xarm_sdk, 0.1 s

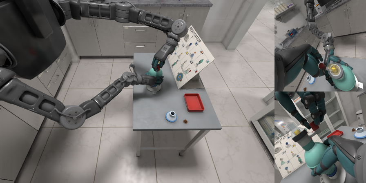R 580 211 117, 31 86 -40, 94 -33 0, 85, tips 15 -4 125, 22 97 127, 4 95 126, -12 93 122. L 591 164 231, -1 -2 -100, 58 82 -2, 31, tips 16 -23 125, 23 -69 126, 6 -69 125, -10 -41 61. Base. Camera 587 -448 748, -12 61 -78, 98 20 0
right.set_servo_cartesian([579.5, 210.7, 117.3, 179.7, -66.2, 70.7])
right.set_gripper_position(751)
right.move_thumb(14.9, -4.0, 125.0)
right.move_index(21.7, 97.1, 126.7)
right.move_middle(4.3, 94.7, 126.3)
right.move_ring(-12.4, 93.0, 122.2)
left.set_servo_cartesian([590.7, 164.2, 230.9, -178.8, 0.0, 144.9])
left.set_gripper_position(272)
left.move_thumb(16.2, -23.1, 124.7)
left.move_index(23.5, -68.5, 125.6)
left.move_middle(5.7, -69.1, 125.1)
left.move_ring(-10.0, -41.4, 60.6)
base.move(0.0, 0.0, 0.0)

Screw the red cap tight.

right.set_servo_cartesian([579.6, 211.3, 116.8, 179.7, -66.2, 70.8])
right.set_gripper_position(620)
right.move_thumb(13.9, 17.0, 127.0)
right.move_index(20.6, 93.1, 127.7)
right.move_middle(5.0, 84.0, 126.3)
right.move_ring(-11.9, 87.8, 122.4)
left.set_servo_cartesian([590.9, 165.2, 232.9, -178.8, 0.0, 146.9])
left.set_gripper_position(253)
left.move_thumb(15.5, -24.9, 124.7)
left.move_index(23.6, -69.1, 125.7)
left.move_middle(5.7, -68.0, 125.2)
left.move_ring(-10.0, -40.4, 65.6)
base.move(0.0, 0.1, 0.0)
